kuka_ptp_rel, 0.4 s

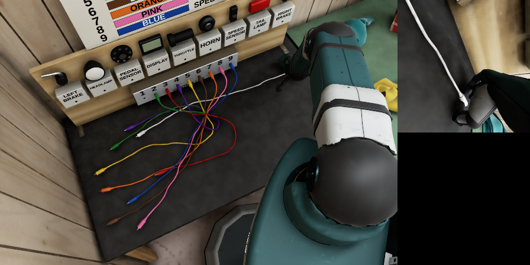R joints 79 101 55 -20 -42, 175 -638 1, -34 -32 -88, 68 -73 0, 12, tips 18 28 106, 18 66 108, 6 43 74. Torso joints 935. Base. Camera 188 181 990, 21 -39 -90, -92 -39 -4

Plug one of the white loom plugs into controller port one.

PTP_REL {A1 -0.08, A2 0.63, A3 -0.95, A4 0.44, A5 0.22}
GRIP(8.1)
SET_thumb({thumb_x 0.5, thumb_y 5.7, thumb_z 0.1})
SET_index({index_x 0.1, index_y -4.6, index_z -0.6})
